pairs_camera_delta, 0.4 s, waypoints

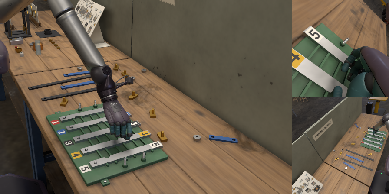R -88 143 1169, -3 89 45, 57 38 -73, 18, tips 17 24 107, 17 70 108, 7 43 74, -10 40 66, -21 39 60. Base. Camera 702, 5 -89 -45

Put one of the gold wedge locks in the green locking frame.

position x=+112 y=-26 z=+40 rotation rx=+1.1 ry=-17.4 rz=-8.0 grip=-4 thumb thumb_x=+0 thumb_y=+1 thumb_z=-1 index index_x=+1 index_y=-5 index_z=-1 middle middle_x=+0 middle_y=+0 middle_z=+0 ring ring_x=+0 ring_y=+0 ring_z=+0 little little_x=+0 little_y=+0 little_z=+0
